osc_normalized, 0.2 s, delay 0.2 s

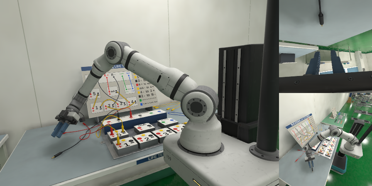R 568 -394 107, 59 55 -59, -68 73 1, 23. Base. Camera 478 441 421, -38 -91 -19, -91 40 -7

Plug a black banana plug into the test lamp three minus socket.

[0.002, -0.002, -0.028, 0.001, -0.007, -0.006, 0.58, 0.000, 0.000, 0.000]
